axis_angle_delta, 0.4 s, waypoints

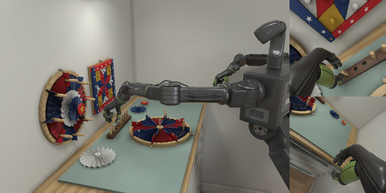R 420 -222 1006, 1 0 -100, 87 50 1, 22, tips 15 28 124, 24 66 126, 6 65 125, -10 40 66, -21 39 60. L 637 493 948, 1 1 -100, -87 -50 -1, 22, tips 15 -29 124, 23 -65 125, 7 -66 126, -10 -40 66, -21 -39 59. Base. Camera -429 1214 1511, 71 -63 -32, -68 -74 -3

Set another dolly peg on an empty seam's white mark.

right position: 0.0 0.0 0.0; gripper: 2.3; thumb: 0.0 -0.1 0.0; index: 0.0 0.0 0.0; middle: 0.0 0.0 0.0; ring: 0.0 0.0 0.0; little: 0.0 0.0 0.0
left position: 0.0 0.1 -3.3; rotation: -0.20 0.94 0.27 0.2; gripper: 2.2; thumb: 0.0 0.1 0.0; index: 0.0 0.0 0.0; middle: 0.0 0.1 -0.1; ring: 0.0 0.0 0.0; little: 0.1 0.0 0.0
base: 0.0 0.0 0.0
